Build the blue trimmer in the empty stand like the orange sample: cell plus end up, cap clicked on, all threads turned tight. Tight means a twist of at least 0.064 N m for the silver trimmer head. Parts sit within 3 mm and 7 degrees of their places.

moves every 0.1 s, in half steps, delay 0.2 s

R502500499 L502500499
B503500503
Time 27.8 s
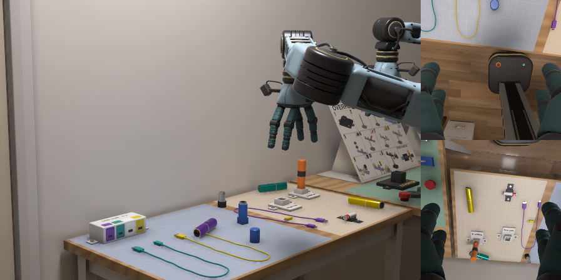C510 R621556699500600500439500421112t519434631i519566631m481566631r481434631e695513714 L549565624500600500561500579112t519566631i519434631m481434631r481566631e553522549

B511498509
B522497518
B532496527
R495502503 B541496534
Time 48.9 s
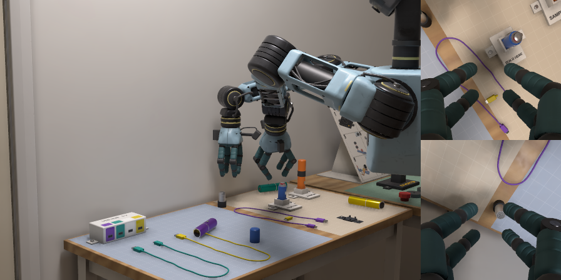C510 R513610724501600500476500403028t519478631i519522631m481522631r481478631e585536738 L544600699503594533590483541029t519522631i519477631m481477631r481523631e536515609

L458470368464412487500
L464472377468420492500
L472478395473432497500
R502498499 L478482419478448499500
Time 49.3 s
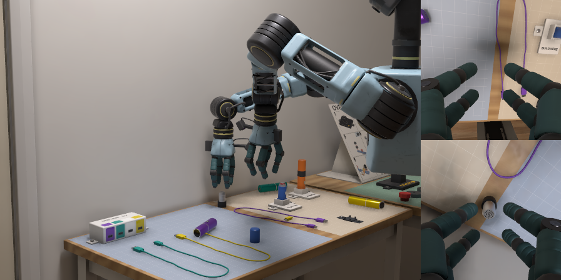C510 R510615722500600500478500403028t519478631i519522631m481522631r481478631e583538736 L536594675501599513552488585029t519522631i519477631m481477631r481523631e536504598

L485488446485464501500
L492494471
L498498488496492501500
hold
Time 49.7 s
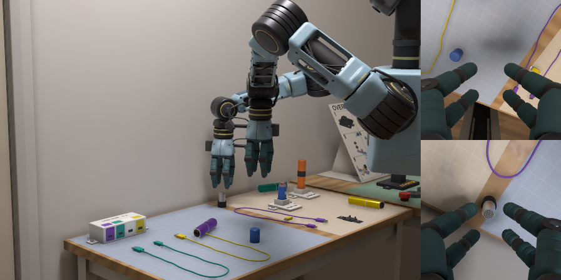C510 R510614722500600500478500403028t519478631i519522631m481522631r481478631e583537736 L532591661500600502524498597029t519522631i519477631m481477631r481523631e538499593

hold
R502518499
R502540499t500506500i500494500m500495500r500506500
R502556499t500511500i500490500r500510500
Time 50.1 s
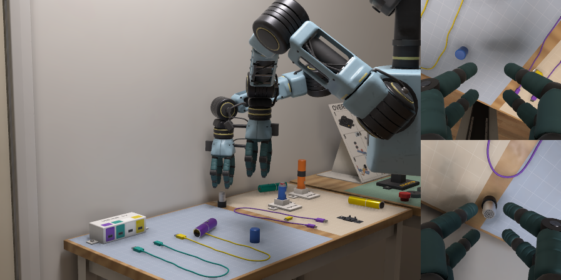C510 R510615722500600500478500403028t519478631i519522631m481522631r481478631e583538736 L532591661500600500522500597029t519522631i519477631m481477631r481523631e538499593

R500558500t500505500i500495500m500495500
R501554502t500506500i500495500m500495500r500505500
R503548501500500500500t500506500i500495500m500495500r500505500
R502530499t500506500m500495500r500505500
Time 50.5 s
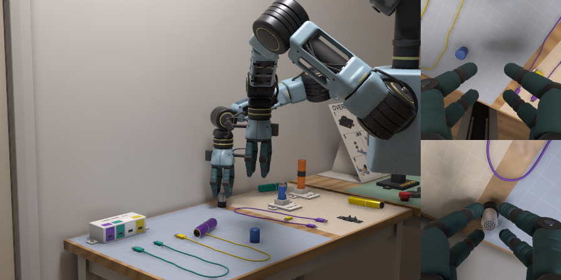C510 R510625723500600500478500403013t519485631i519515631m481517631r481486631e581543735 L532591661500600500522500597029t519522631i519477631m481477631r481523631e538499593

Rt500506500i500495500m500495500
Rt500506500i500495500m500495500r500505500
Ri500495500m500495500r500505500
Ri500495500m500495500
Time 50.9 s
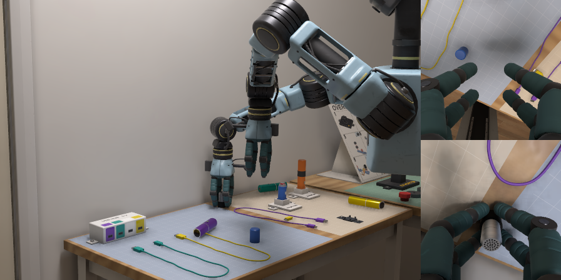C510 R510630723500600500478500403002t519492631i519510631m481512631r481491631e581546734 L532591661500600500522500597029t519522631i519477631m481477631r481523631e538499593

Ri500499500m500494500r500499500
Rt500504498i500494497m500495498r500504498
Rt500509496i500488494m500490495r500511495
Rt500512494i500483491m500485491r500517491
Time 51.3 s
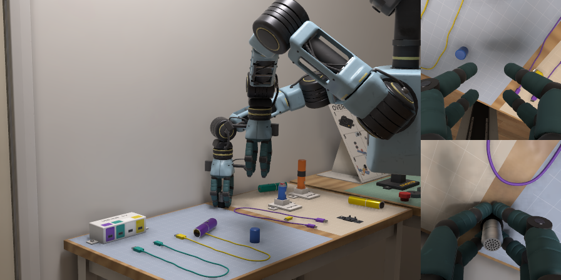C510 R510630723500600500478500403000t519494632i519509632m481508632r481492632e581545734 L532591661500600500522500597029t519522631i519477631m481477631r481523631e538499593

Ri500482491m500485491r500517491
Rm500485492
R502494499500498500500
R504470499500496500500
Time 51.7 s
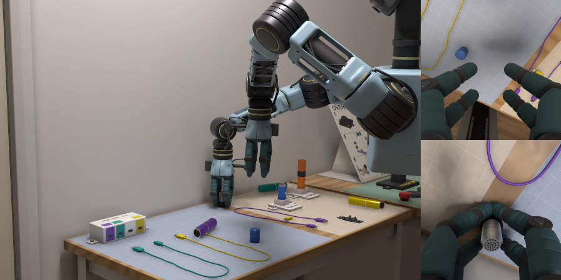C510 R510630723500600500478500403000t519496631i519507631m481506630r481495630e581545734 L532591661500600500522500597029t519522631i519477631m481477631r481523631e538499593

R506444498500488500500
R515436499500460500500
R525446500500428500500
R530462500500404500500
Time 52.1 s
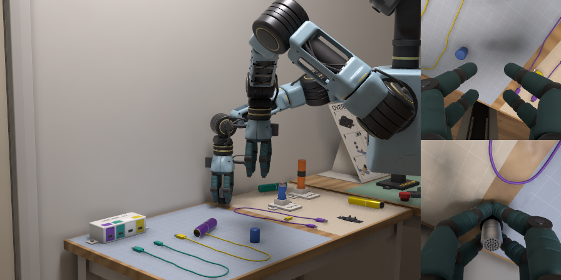C510 R511624723500600500483500401000t519496631i519507631m481506630r481495630e583542736 L532591661500600500522500597029t519522631i519477631m481477631r481523631e538499593

R532474500500396500500e524482519
R534482499499394498500
R534486499500394500500
R534486501500394500500
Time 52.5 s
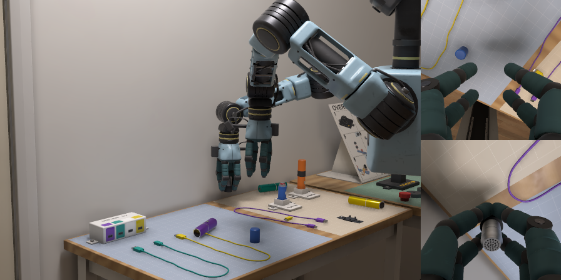C510 R516617724500600500540500409000t519496631i519507631m481506630r481495630e588538741 L532591661500600500522500597029t519522631i519477631m481477631r481523631e538499593

R534486501502394499500
R534486501502394499500
R534488499500394500500
R532488500500394500500
